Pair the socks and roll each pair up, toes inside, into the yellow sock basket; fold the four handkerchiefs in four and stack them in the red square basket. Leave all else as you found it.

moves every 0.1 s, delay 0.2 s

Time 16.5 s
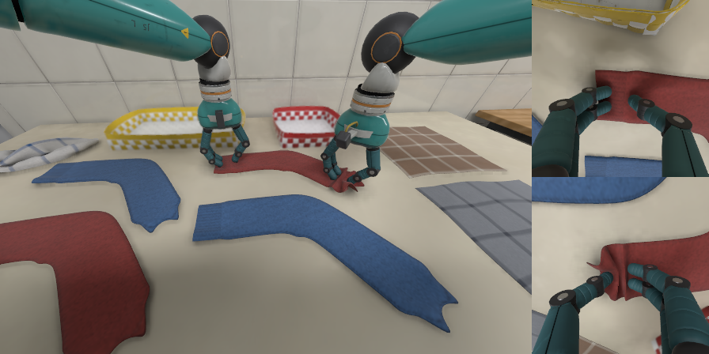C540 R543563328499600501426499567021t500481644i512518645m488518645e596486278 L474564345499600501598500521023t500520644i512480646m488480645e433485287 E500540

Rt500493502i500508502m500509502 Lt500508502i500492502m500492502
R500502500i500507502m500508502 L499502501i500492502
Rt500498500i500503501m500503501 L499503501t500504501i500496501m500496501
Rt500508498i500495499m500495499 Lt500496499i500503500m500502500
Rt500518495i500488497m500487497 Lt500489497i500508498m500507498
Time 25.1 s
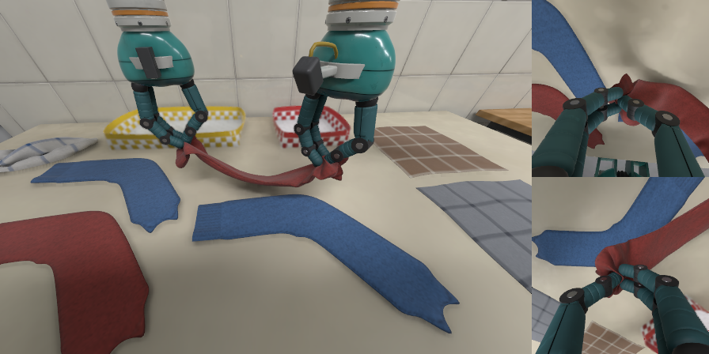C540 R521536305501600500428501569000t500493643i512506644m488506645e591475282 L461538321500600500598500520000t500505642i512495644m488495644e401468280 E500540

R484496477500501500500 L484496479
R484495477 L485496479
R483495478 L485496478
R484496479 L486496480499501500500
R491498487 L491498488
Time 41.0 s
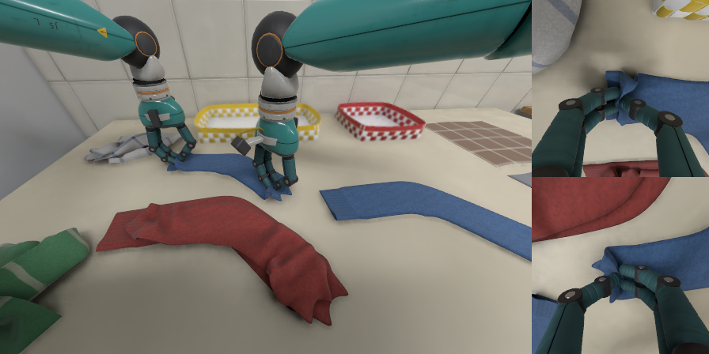C540 R501562320500600500436500577000t500493642i512507643m488507644e565489283 L440563344500600500600500509000t500507642i512492644m488492644e409483280 E500540

R498502503t500506498i500497499m500497499 L504503500t500495498
Ri500496499m500496499 Lm500505499
Rt500506498 Lt500495498
hold
Li500506499m500505499
Li500506498
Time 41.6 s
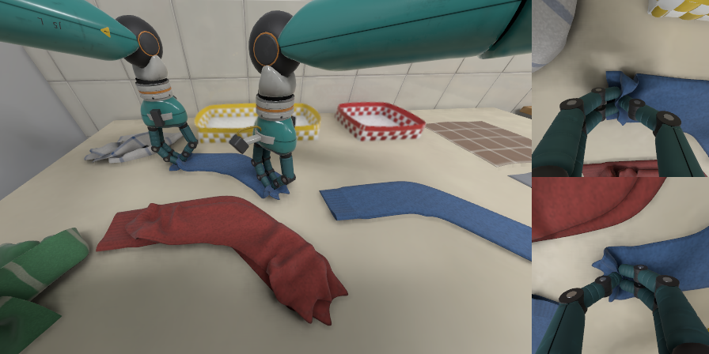C540 R500561320500600500436500577000t500493643i512506644m488506644e564489283 L441563344499600500600501509000t500506643i512492645m488492644e409483281 E500540

Ri500495499 Lt500494497
Lm500506498
Rt500507497
Rm500495498
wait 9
R501495501 L501495500
R501486501 L501487500
R500480501i500495498 L501481501
R500480500t500507497 L500479500500500499500
R501481499 L501481498t500493497
R501481500 L501481498
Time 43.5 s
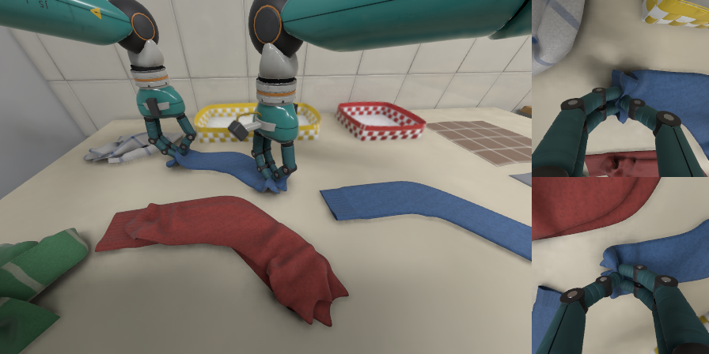C540 R501555320500600500436500576000t500494643i512506645m488506644e565487284 L441557344500600500600500509000t500506643i512493645m488493645e408480281 E500540

R502482498 L503482497i500506498
R504483495 L504484495
R506485492t500507497m500494498 L505485491
R508486490 L508486488
R510487487 L510487485
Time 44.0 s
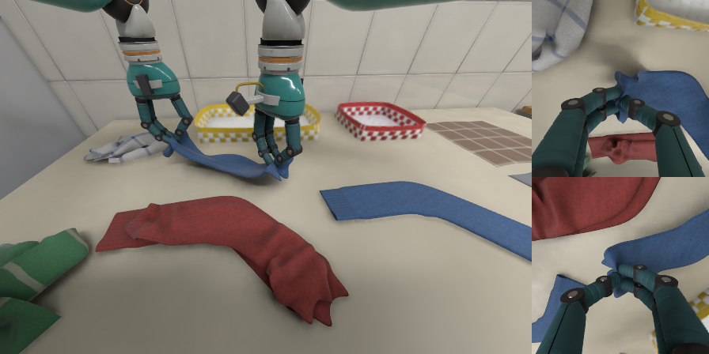C540 R502545319500600500436500576000t500494643i512506645m488506644e568482285 L443547342500600500600500509000t500506643i512493645m488493645e405474280 E500540

R512488485t500508497i500494498 L511489484
R513489483 L512489482499499500500
R512489483500499500500e517491497 L512489482
R512489483i500493497m500493498 L512488482
R513488484t500508496 L512488482
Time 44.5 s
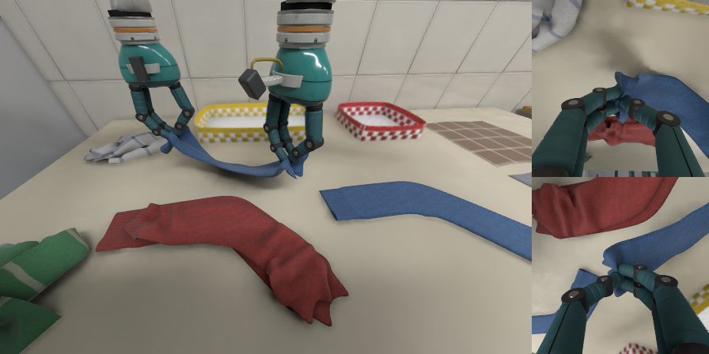C540 R508538311500600500435500576000t500494643i512506645m488506645e576479283 L448540334500600500600500510000t500506643i512493645m488493645e400470279 E500540

R513489483 L512489481
R512489485i500492497m500493497 L511490482
R507494490t500509496 L507494489
hold
R500500500
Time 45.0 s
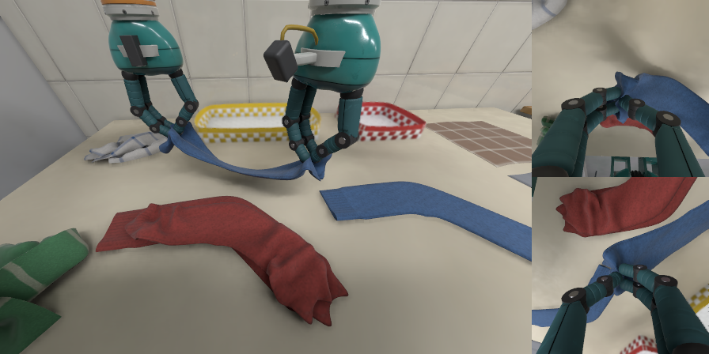C540 R514532303500600501435499576000t500494644i512506645m488506645e585475281 L455534324500600500600500510000t500506643i512493645m488493645e398467278 E500540

hold
L500500500
hold
B500499500
L500501500500499500500 B500497500
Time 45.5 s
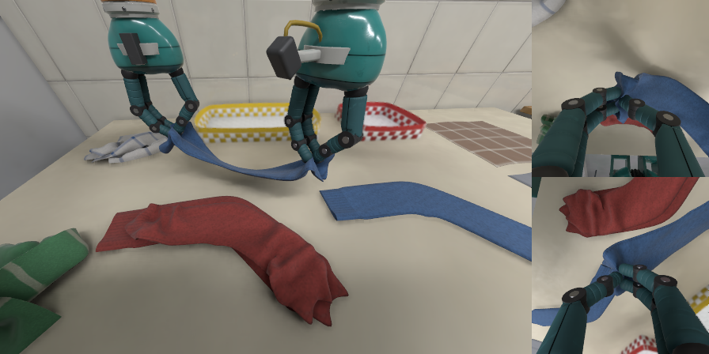C540 R515532302500600500435500576000t500494644i512506646m488506645e586474281 L455534324500600500600500510000t500506643i512493645m488493645e398467278 E500540

B500494500
L501500500500500500500 B500490500
R501501500500499500500 B499486500
B499483499
B499480499
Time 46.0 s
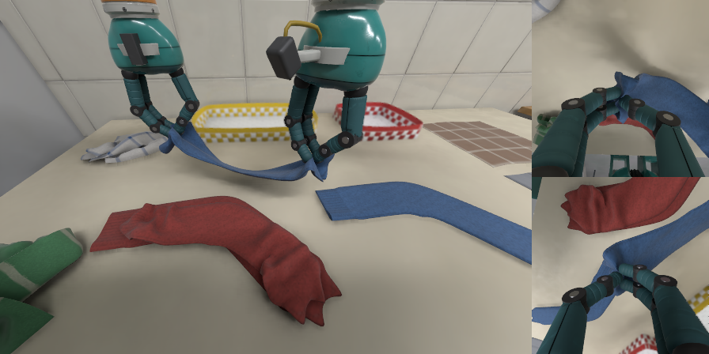C539 R518531305500600500434500575000t500494644i512506646m488506645e590474285 L458533326501600500599499512000t500506643i512493645m488493645e401466279 E500540

B499476500
B499473500
B499471499
B499470499
B499468499
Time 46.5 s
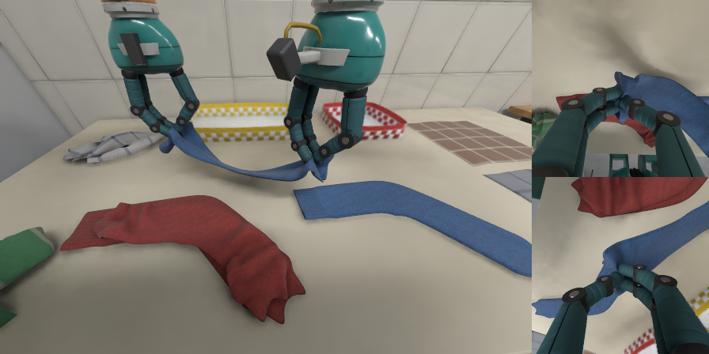C540 R524530305500600500434500575000t500494644i512506646m488506645e594473284 L464532326501600500599499511000t500506643i512493645m488493645e406465280 E500540

B498465500
B498463500
B498462499
B499461499
B499461499
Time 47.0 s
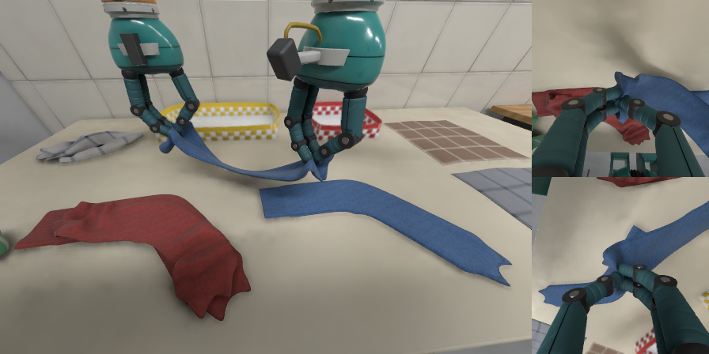C540 R517532304500600500434500575000t500494644i512506646m488506645e587475282 L458534325501600500599500510000t500506643i512493645m488493645e399467279 E500540

B498461499
B498461499
B498461499
B498462499
B499463499
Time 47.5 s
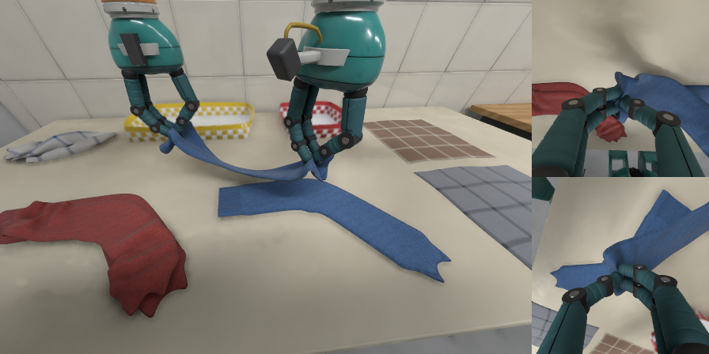C540 R520533304500600500434500575000t500494644i512506646m488506645e590475283 L461534326501600500599500510000t500506643i512493645m488493645e401467279 E500540

B499464500
B499466500
B498468499
B498471499
B499473500
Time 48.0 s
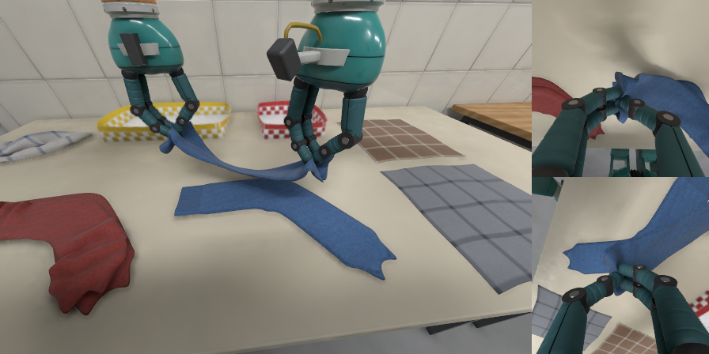C540 R520532301500600500434500575000t500494644i512506646m488506645e589475280 L460534323500600500599500510000t500506643i512493645m488493645e401467277 E500540

B499476500
B499478499
B499481499
B500485500
B500489500
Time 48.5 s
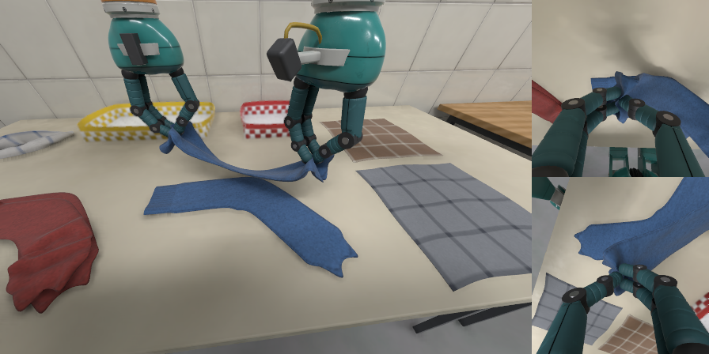C540 R518533304500600500434500575000t500494644i512506646m488506645e588475283 L458535326500600500599500510000t500506643i512493645m488493645e400468279 E500540

B500492500
hold
hold
hold
hold
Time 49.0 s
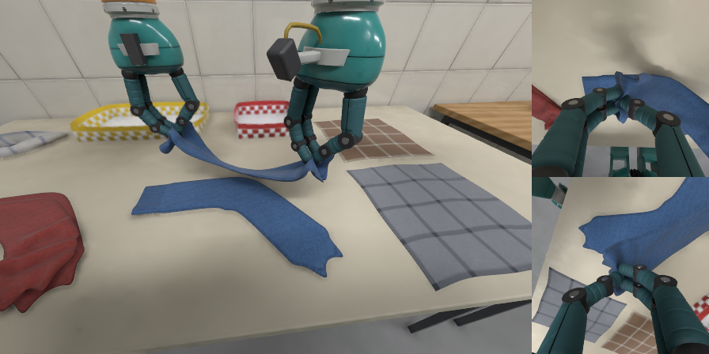C540 R519535305500600500434500575000t500494644i512506646m488506645e590477283 L459536326500600500599500510000t500506643i512493645m488493645e402469280 E500540

hold
hold
hold
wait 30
R499509502 L498509502
R498518504 L496517503500499500500
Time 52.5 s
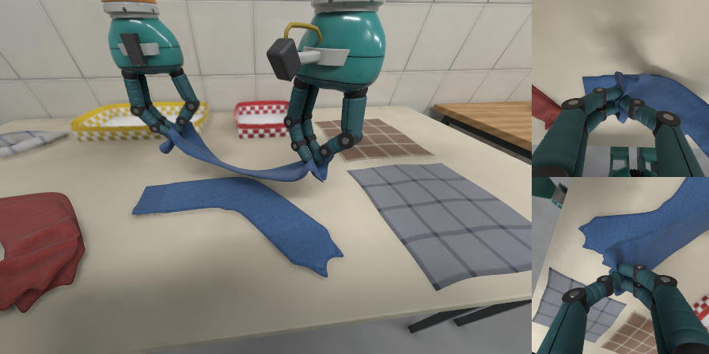C540 R519535305500600500434500575000t500494644i512506646m488506645e590477284 L459536326501600500599500510000t500506643i512493645m488493645e402469280 E500540

R497522504500499500500 L495522502
R496520502 L496519502501499501500
R497518499 L497518499
R497517497 L497517496
R497516494 L497517494
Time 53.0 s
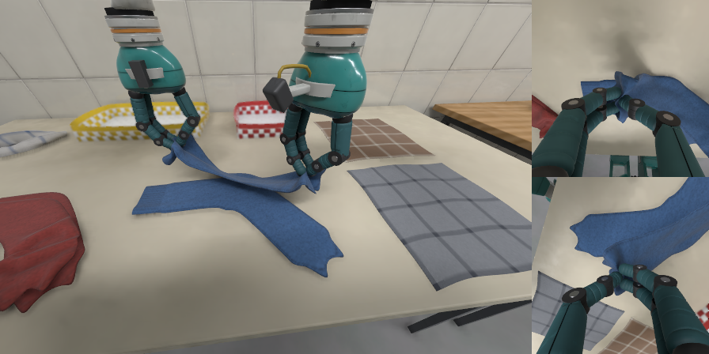C540 R517543306500600500433500574000t500494644i512506646m488506645e589481283 L457544327500600500599500512000t500506643i512493645m488493645e402473280 E500540

R497516493 L497516493
R498515493 L497515493
R498514492 L498513493
R497512491 L497512492
R497510491 L497511492
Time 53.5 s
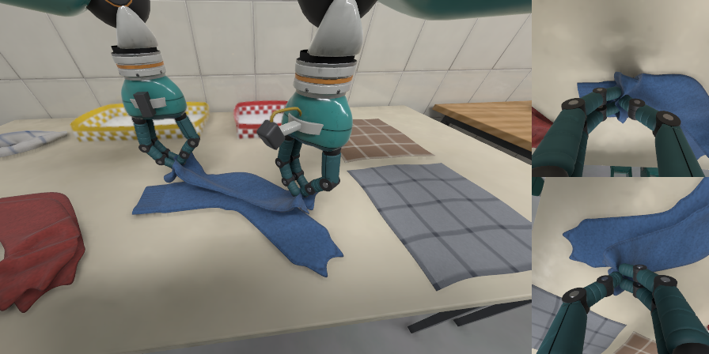C540 R516551304500600500433500575000t500494644i512506646m488506645e587487283 L456553324500600500599500512000t500506643i512493645m488493645e401477278 E500540

R497510492 L497510491
R497510491 L497510491
R497509491 L496509491
R497508491 L497509491
R496509491 L497509491
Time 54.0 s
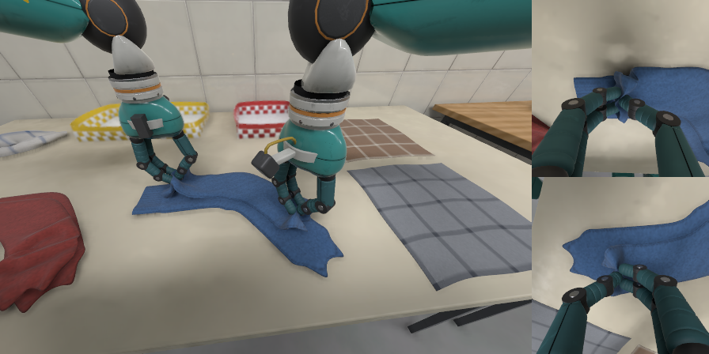C540 R515557299500600500433500575000t500494644i512506646m488506645e587491282 L454559320500600500599500512000t500506643i512493645m488493645e398480276 E500540

R497509492 L497508492
R498505495 L498505495
hold
hold
hold
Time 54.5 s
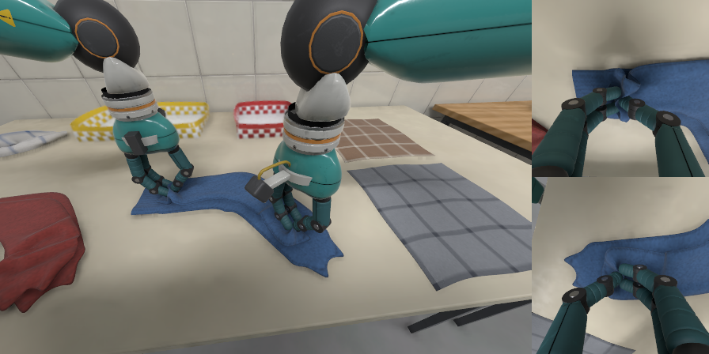C540 R513561295500600501433500575000t500494644i512506646m488506645e586494281 L453563316500600500599500512000t500506643i512493645m488493645e396482274 E500540

R502497497 L497497499
R504493494 L494493498
R505491492 L492491497
R504492492 L492492497
R504494493 L493494498
R503495495499500500500 L495496498
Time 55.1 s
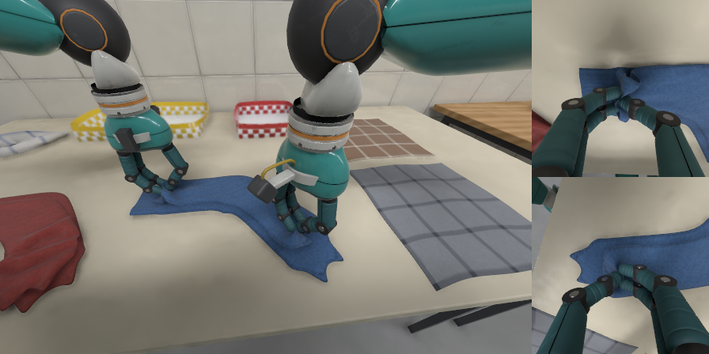C540 R514559292500600501433500574000t500494644i512506646m488506645e588493281 L451561315500600500599500512000t500506643i512493645m488493645e394480273 E500540

R502499497 L496499499
R501502498 L498502499
R499505500 L501505500
R498506503 L504506500
R497506504 L505507501
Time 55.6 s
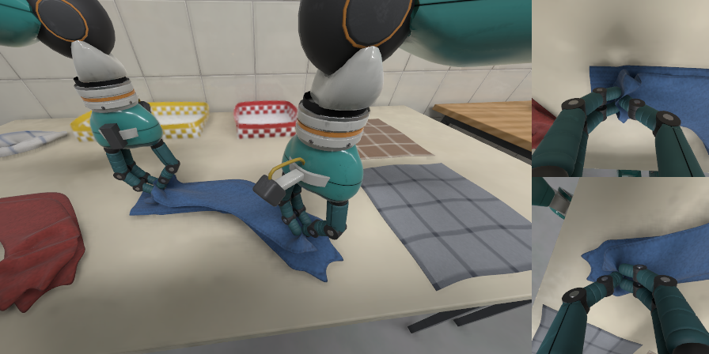C540 R516558290500600500433500575000t500494644i512506646m488506645e589492280 L448559314500600500599500512000t500506643i512493645m488493645e392479272 E500540

R496506504 L506506501
R496506504 L506506500
R496505504 L505505500
R498503502 L503503500
hold
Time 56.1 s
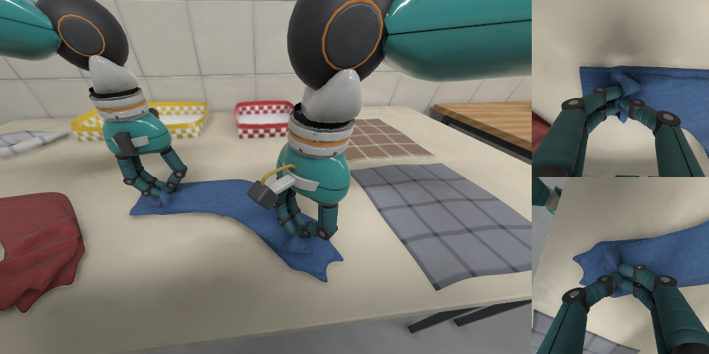C540 R514561292500600500433500575000t500494644i512506646m488506645e587494280 L451563314500600500599500512000t500506643i512493645m488493645e394481273 E500540

hold
hold
R500501500 L500501500
Rm500493497 Lt500493497
R501501499t500505497i500495498m500496498 L499501500t500496499i500504499m500503499
R501501498t500498500i500502500m500502500 L498501500t500503501i500498501m500498501
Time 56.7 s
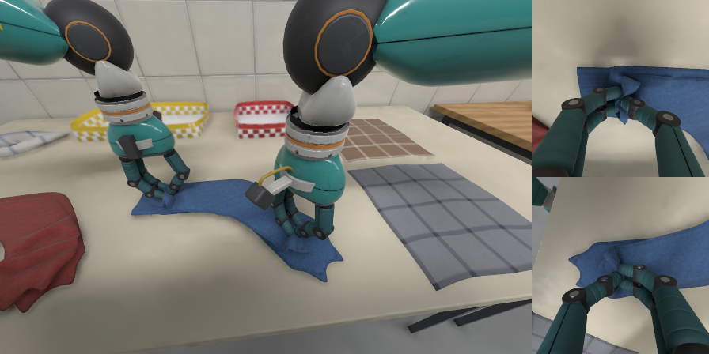C540 R513562292500600500433500575000t500494644i512506646m488506645e587494280 L451564314500600500599500512000t500506643i512493645m488493645e394482273 E500540

R502501498t500492502i500506501m500507501 L497501500t500507502i500494501m500494501
R502500498t500492502i500507501 L497500500t500509502i500492501m500492501
R502500498t500490502i500509501m500509501 L497500500t500509502i500492501m500492501
R502500498t500495500i500505500m500505500 L497500500t500506501
R502500498t500494500i500506500m500506500e502496501 L497500500t500505501i500495501m500495501
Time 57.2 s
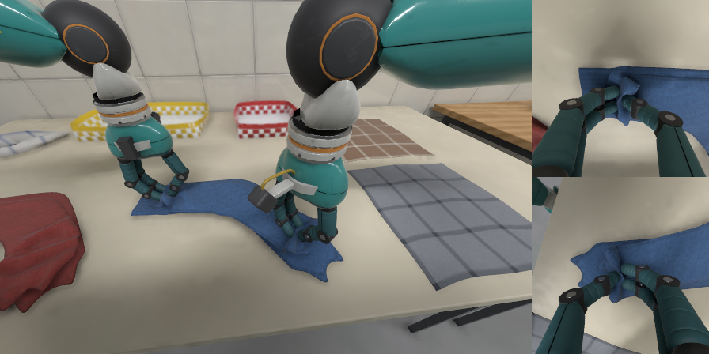C540 R514562292500600500433500575005t500489645i512510646m488511646e587494280 L450564314499600500599500512006t500512645i512489646m488489646e394482273 E500540

R502500499t500497500i500503500 L497500499t500504500i500496500m500496500
R502500499t500495500i500505500m500505500 L497500499t500505500i500495500m500495500
R502500498t500496500i500504500m500504500 L498500500
R502500497t500495500i500506500m500505500 L498500500t500505500i500495500m500495500
R502500498i500504500 L497500500
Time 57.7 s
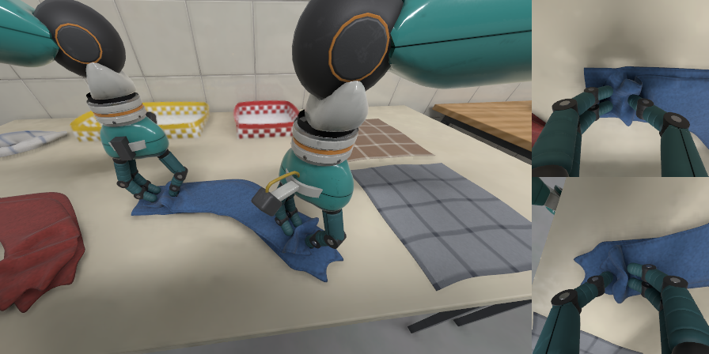C540 R515562291500600500433500575020t500481646i512518647m488518646e588493280 L449564314499600500599500512021t500520646i512481647m488482646e393481272 E500540

R502500498t500495500i500505500m500505500 L497500499t500505500i500495500m500495500
R502500498 L498500499
R502500498t500495500i500505500m500506500 L497500500t500505500i500495500m500494500
R502500498m500504500 L497500500m500496500
R502500498t500495500i500506500m500505500 L497500500t500506500i500495500m500494500
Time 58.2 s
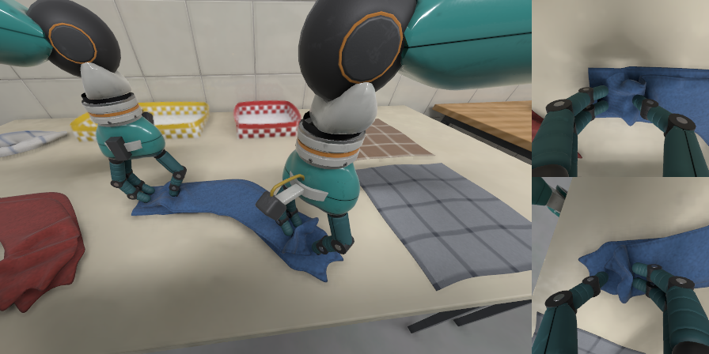C540 R516562289500600500433500575034t500474646i512525647m488525646e589493280 L447564314500600500599500512034t500526646i512475647m488475646e392481271 E500540

R502500498i500504500 L497500499t500504500m500496500
R502498498t500494500i500506500m500505500 L497498499t500506500i500494500m500494500
R501494499t500496500i500504500 L498495500t500504500m500496500
R500489499 L499489500i500497500
R500484499 L499484500
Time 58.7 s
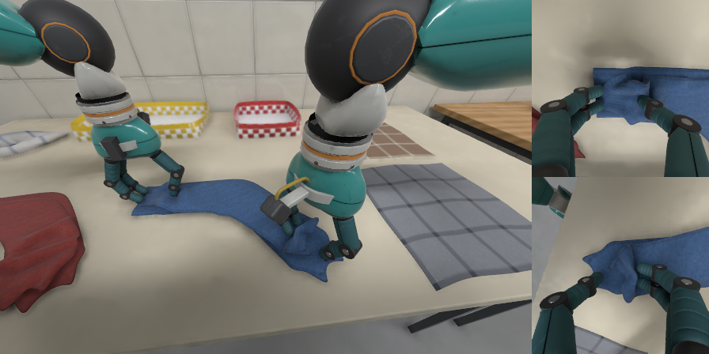C540 R517562288500600500433500575046t500468646i512531647m488531646e591493279 L446563313500600500599500512046t500532646i512469647m488469646e391481270 E500540

R500480500 L499479500
R501478501 L500477500
R504478501 L502478500
R509480502500499500500 L504480500
R519483504500496500500 L509483500499503500500
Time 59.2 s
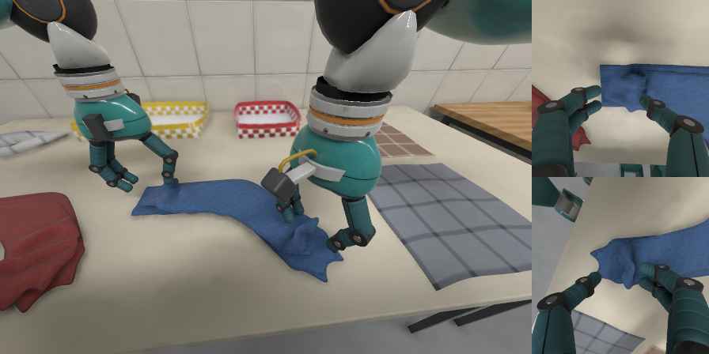C540 R518553288500600500433500574051t500465646i512534647m488533646e592489280 L445554313500600500599500512052t500535645i512467647m488466646e389476270 E500540

R527487505500494500500t500501500i500499500 L512486500499507500500t500499500i500501500
R534489507500492500500 L516489500500508500500m500501500
R539490508500491500500m500499500 L517491500500508500500m500500501
R541491508500491500500 L518491500500508500500t500496500i500503500m500503500
R541492508499492500500 L518491500500508500500t500498500i500501500m500502500
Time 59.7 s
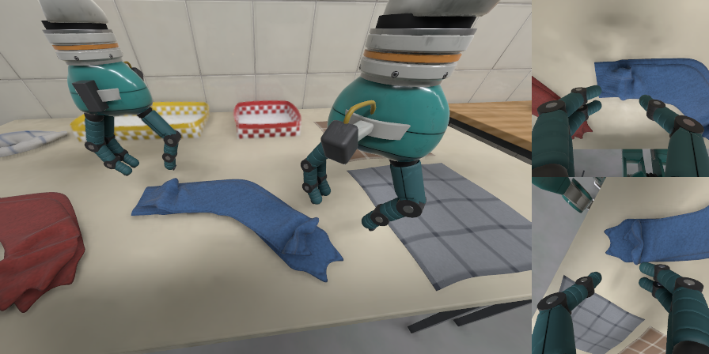C540 R529544290500600500427500569050t500466646i512533647m488533646e602482277 L450546313500600500600500504051t500534646i512467647m488466646e391472272 E500540

R540491508500492500500 L519492500500508500500t500496499i500503499m500503499e512494509
R540491508500492499500t500501500 L518491500500508500500t500499500i500501500m500501500
R540491508500491499500i500499500m500499500 L518491500500509500500t500501500
R540491508499491500500 L518492500500508500500t500500501
R541491508499492500500t500504499i500497499m500497499 L518492500500508500500
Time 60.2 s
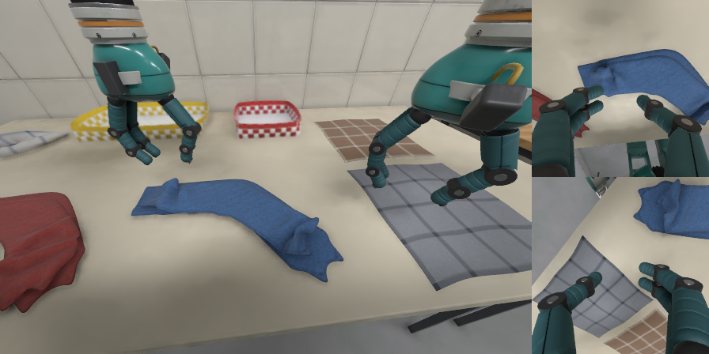C540 R550539294500600500417500557050t500466646i512533647m488533646e619473265 L460541313500600500599500489045t500531645i512470646m488469646e397470277 E500540

R541491508500492500500t500501500i500499500m500499500 L517492500500508500500
R540491508500492500500 L511495499
R540491508500492499500t500500501e513483479 Lt500501499
R541491508500491499500i500499500m500499500
R538491507500492500500m500499500
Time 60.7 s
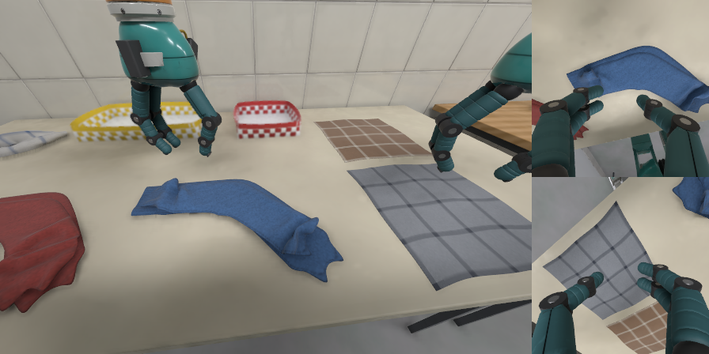C540 R572534299499600500410499543046t500468645i512531646m488531646e629466252 L469537313500600500597500476045t500531646i512469647m488469646e403469280 E500540

R524495504500495500500
Rt500500499
R500500501
hold
hold
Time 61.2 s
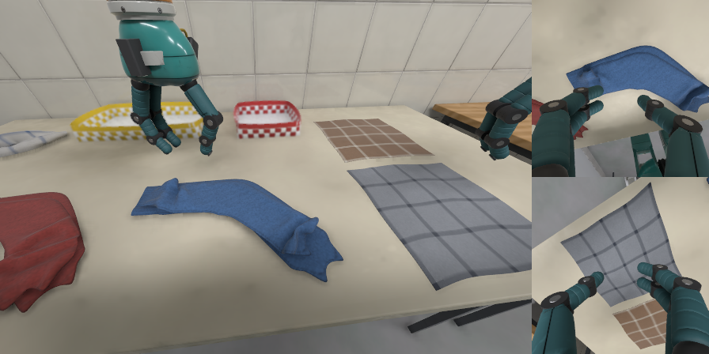C540 R587531302499600500406499533045t500469646i512531647m488530646e633460244 L469537313500600500597500476046t500532645i512469647m488469646e403469281 E500540

hold
L514504492500505501500t500499500i500501500m500501500
L528508484501509502500t500495499i500504499m500504499
L535509480501510502500t500499500i500501500m500501500
L534508481501510502500t500496500i500504500m500504500
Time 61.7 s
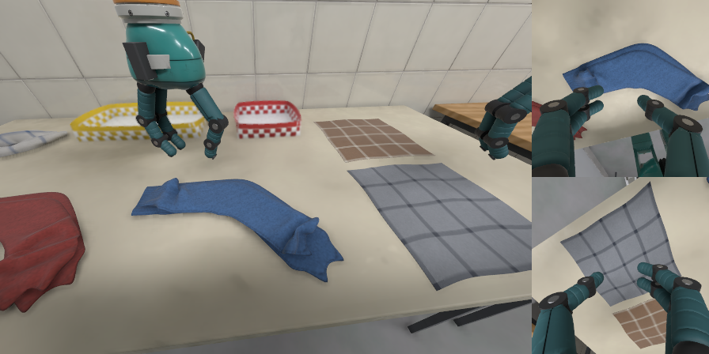C540 R584530302500600500406500533045t500469645i512531647m488530646e630460244 L470538311499600500596501471045t500532645i512470647m488469646e402469282 E500540

L533509481501510502500t500499501i500502501m500502501
L533510480502510502500t500498500i500502500m500502500
L534509480502511502500t500498500i500502500m500502500
L534509480501511502500t500497499i500503499m500503499
L534509481501510502500t500498500i500502500m500503500
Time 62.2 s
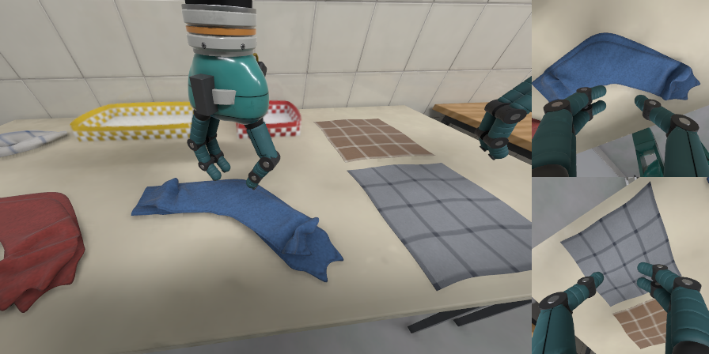C540 R587531302500600500406500533045t500469645i512531647m488530646e633460244 L491543301495600503589506454038t500528645i512473647m488473647e420473287 E500540

L534509481501510502500t500498500i500502500
L533509481501510502500t500499501m500502501
L531510482501510501500t500498500i500502500m500502500
L528511483501510501500t500494499i500505499m500505499
L524512486501509502500t500499500i500501500m500502500
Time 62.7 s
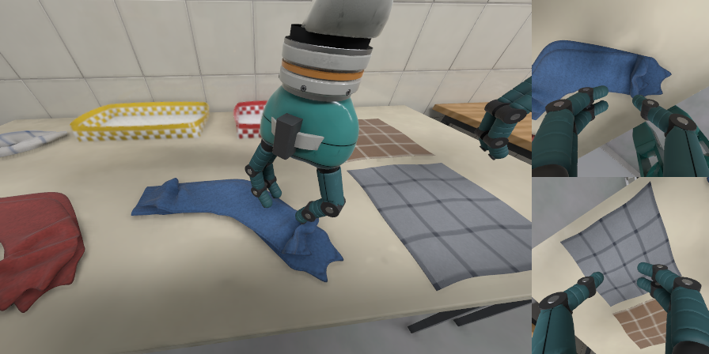C540 R587531302500600500406500533045t500469645i512531647m488530646e633460244 L509548291492599506578510438032t500525645i512476646m488476647e439477289 E500540

L518513490501506501500t500494499i500504499m500505499
L512514493t500501501i500499501m500499501
L507516496
L503517498
L501518499m500499500
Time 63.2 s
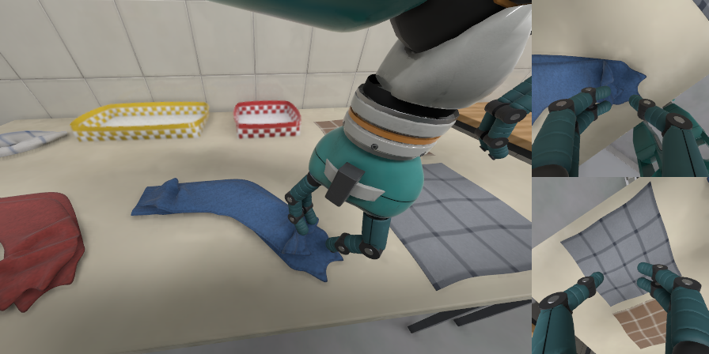C540 R587531302500600500406500533045t500469645i512531647m488530646e633460245 L519555285491599509570512430025t500521645i512479646m488480646e452481288 E500540

L500517500
L500511500
hold
L500500500
hold
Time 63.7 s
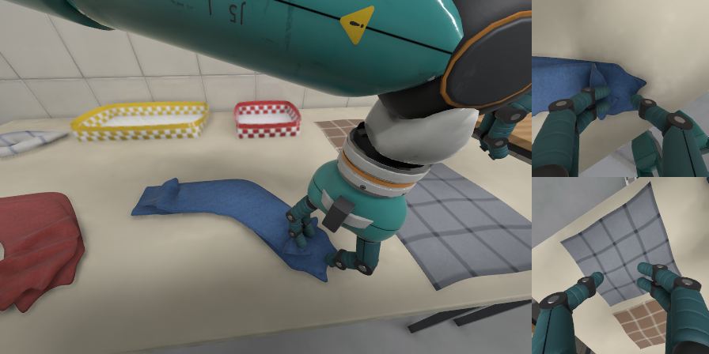C540 R587531302500600500406500533045t500469645i512531647m488530646e633460244 L520563285491599508571512430028t500523646i512478647m488478647e453485287 E500540

L500500500
L500501500
L500502500
L500503500
L500503501
L500502501
L500502500
